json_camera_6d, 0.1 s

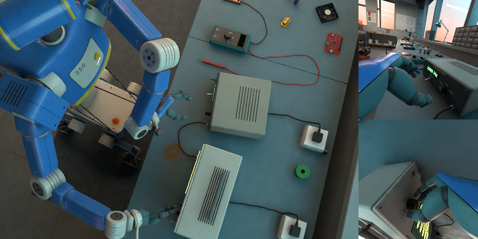R -19 336 1218, 96 -26 3, 2 19 98, 33, tips 14 21 124, 21 69 125, 4 68 125. L 28 -46 1329, 83 14 54, -18 98 2, 60, tips 15 -9 124, 21 -85 125, 4 -85 125. Base. Camera 1374, -1 -23 -97
{"right": {"position": [-0.019, 0.336, 1.218], "rotation": [0.264, 0.947, -0.185, 0.021, 0.186, 0.982], "gripper": 0.033, "thumb": [0.014, 0.021, 0.124], "index": [0.021, 0.069, 0.125], "middle": [0.004, 0.068, 0.125]}, "left": {"position": [0.028, -0.046, 1.329], "rotation": [0.526, 0.114, -0.843, -0.177, 0.984, 0.022], "gripper": 0.060, "thumb": [0.015, -0.009, 0.124], "index": [0.021, -0.085, 0.125], "middle": [0.004, -0.085, 0.125]}, "base": [0.000, 0.000, 0.000]}

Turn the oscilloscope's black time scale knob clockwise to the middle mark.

{"right": {"position": [-0.042, 0.336, 1.217], "rotation": [0.265, 0.946, -0.186, 0.020, 0.187, 0.982], "gripper": 0.056, "thumb": [0.015, 0.009, 0.124], "index": [0.021, 0.084, 0.125], "middle": [0.004, 0.084, 0.125]}, "left": {"position": [0.028, -0.046, 1.329], "rotation": [0.526, 0.113, -0.843, -0.177, 0.984, 0.022], "gripper": 0.060, "thumb": [0.015, -0.009, 0.124], "index": [0.021, -0.085, 0.125], "middle": [0.004, -0.085, 0.125]}, "base": [0.000, 0.000, 0.000]}
